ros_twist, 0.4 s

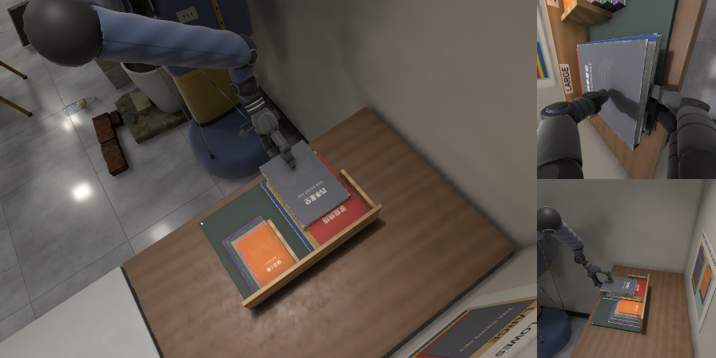R 722 -58 79, 73 0 -68, -68 0 -73, 57, tips 0 -41 177, 15 39 178, -15 39 178. Base. Camera 1160 -299 992, -41 16 -90, 55 83 -10

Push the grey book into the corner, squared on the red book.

twist: {linear: {x: -0.058, y: -0.004, z: 0.027}, angular: {x: 0.01, y: 0.14, z: 0.00}}
gripper: {position: 0.057}
thumb: {thumb_x: 0.000, thumb_y: 0.000, thumb_z: 0.000}
index: {index_x: 0.000, index_y: 0.000, index_z: 0.000}
middle: {middle_x: 0.000, middle_y: 0.000, middle_z: 0.000}
cmd_vel: {linear: {x: 0.000, y: 0.000}, angular: {z: 0.000}}
